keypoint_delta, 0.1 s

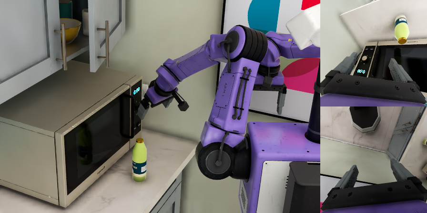R 349 747 1511, 0 100 0, -100 0 0, 94. L 2 803 1603, -24 83 50, -78 14 -61, 94. Camera 1875, 1 44 90, 100 -3 0

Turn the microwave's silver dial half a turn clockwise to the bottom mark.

R500500500 L511524513506497525476449540
